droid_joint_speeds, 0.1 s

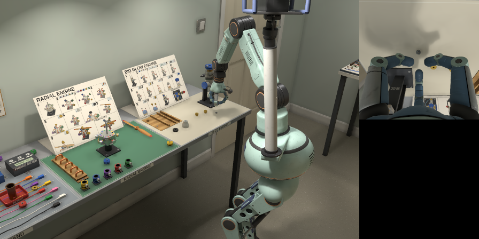R joints 38 31 110 10 32 -88, 349 -289 861, 1 0 -100, 74 67 0, 24, tips 0 -20 133, 17 10 132, -18 10 133. Torso joints 268. Base. Camera -357 1651 1871, 39 -79 -48, -89 -45 2

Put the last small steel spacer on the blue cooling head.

[-0.01, 0.13, -0.01, 0.04, -0.12, -0.03, 0.83, 0.000, 0.000, 0.000, 0.000, 0.000, 0.000, 0.000, 0.000, 0.000, 0.000, 0.000, 0.000, 0.00]
